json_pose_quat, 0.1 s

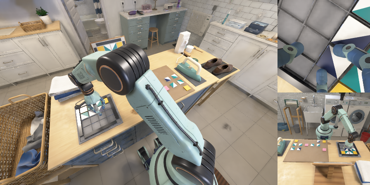R 419 272 36, -26 0 -96, 96 -1 -26, 47, tips 0 -41 147, 24 10 149, -25 11 149. Base. Camera 41 174 601, 53 -29 -79, -48 -88 0
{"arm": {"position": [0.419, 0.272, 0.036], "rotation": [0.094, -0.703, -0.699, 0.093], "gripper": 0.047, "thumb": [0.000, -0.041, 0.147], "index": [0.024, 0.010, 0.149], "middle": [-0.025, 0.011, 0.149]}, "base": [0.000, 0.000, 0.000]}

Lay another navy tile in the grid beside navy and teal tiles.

{"arm": {"rotation": [0.094, -0.703, -0.699, 0.094], "gripper": 0.033, "index": [0.024, 0.011, 0.149], "middle": [-0.024, 0.011, 0.149]}}
